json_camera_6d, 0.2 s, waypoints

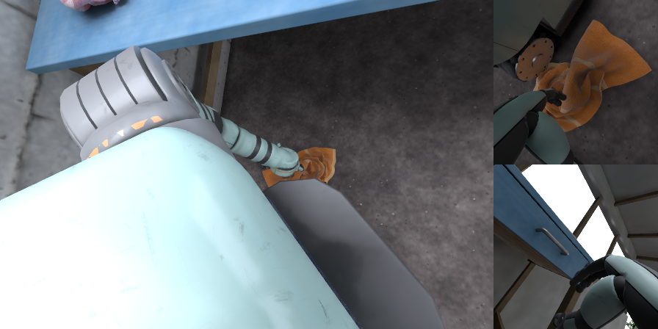R 551 126 180, 57 -71 41, 4 -47 -88, 40, tips 12 13 104, 18 66 105, 4 66 105. L 160 -40 908, -4 -56 83, -65 -61 -44, 81, tips 13 31 89, 18 -110 90, 4 -110 91. Base. Head 57 63. Camera 1019, -43 -14 -89
{"right": {"position": [0.551, 0.126, 0.180], "rotation": [-0.817, -0.524, 0.241, 0.045, -0.475, -0.879], "gripper": 0.040, "thumb": [0.012, 0.013, 0.104], "index": [0.018, 0.066, 0.105], "middle": [0.004, 0.066, 0.105]}, "left": {"position": [0.160, -0.040, 0.908], "rotation": [-0.758, 0.556, 0.342, -0.651, -0.615, -0.445], "gripper": 0.081, "thumb": [0.013, 0.031, 0.089], "index": [0.018, -0.110, 0.090], "middle": [0.004, -0.110, 0.091]}, "base": [0.000, 0.000, 0.000], "head": [0.999, 1.101]}

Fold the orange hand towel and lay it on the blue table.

{"right": {"position": [0.551, 0.125, 0.180], "rotation": [-0.817, -0.523, 0.242, 0.044, -0.474, -0.879], "gripper": 0.040, "thumb": [0.012, 0.013, 0.104], "index": [0.018, 0.066, 0.105], "middle": [0.004, 0.066, 0.105]}, "left": {"position": [0.156, -0.036, 0.909], "rotation": [-0.725, 0.612, 0.316, -0.684, -0.587, -0.433], "gripper": 0.081, "thumb": [0.013, 0.032, 0.089], "index": [0.018, -0.111, 0.089], "middle": [0.004, -0.111, 0.091]}, "base": [0.000, 0.000, 0.000], "head": [0.997, 1.099]}
